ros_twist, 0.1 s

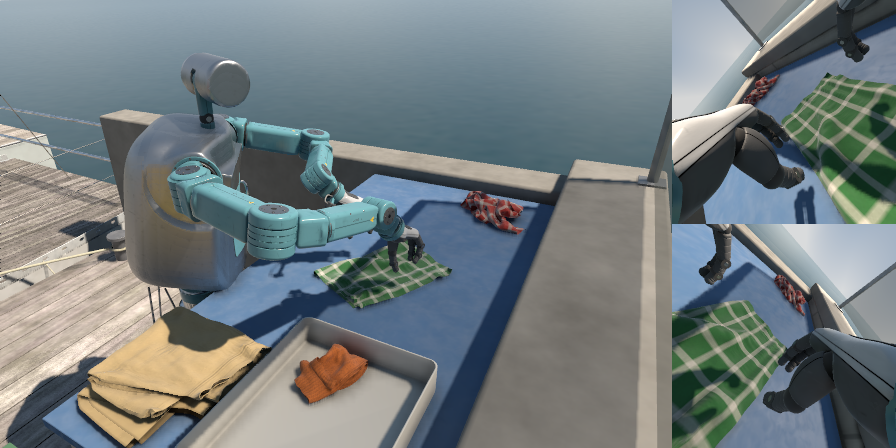R 592 -236 94, 6 4 -100, 80 59 7, 46, tips 15 16 124, 21 78 126, 4 77 125. L 498 -57 96, 7 3 -100, -95 -32 -8, 45, tips 15 -17 124, 21 -77 125, 4 -77 125. Base. Camera 345 -1277 752, 6 89 -46, 100 -8 -3

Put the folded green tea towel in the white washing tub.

right_twist: {linear: {x: -0.019, y: 0.003, z: -0.001}, angular: {x: -0.02, y: -0.01, z: 0.07}}
right_gripper: {position: 0.046}
right_thumb: {thumb_x: 0.000, thumb_y: 0.000, thumb_z: 0.000}
right_index: {index_x: 0.000, index_y: 0.000, index_z: 0.000}
right_middle: {middle_x: 0.000, middle_y: 0.000, middle_z: 0.000}
left_twist: {linear: {x: -0.013, y: -0.040, z: -0.005}, angular: {x: -0.03, y: -0.01, z: 0.07}}
left_gripper: {position: 0.046}
left_thumb: {thumb_x: 0.000, thumb_y: 0.000, thumb_z: 0.000}
left_index: {index_x: 0.000, index_y: 0.000, index_z: 0.000}
left_middle: {middle_x: 0.000, middle_y: 0.000, middle_z: 0.000}
cmd_vel: {linear: {x: 0.000, y: 0.000}, angular: {z: 0.00}}
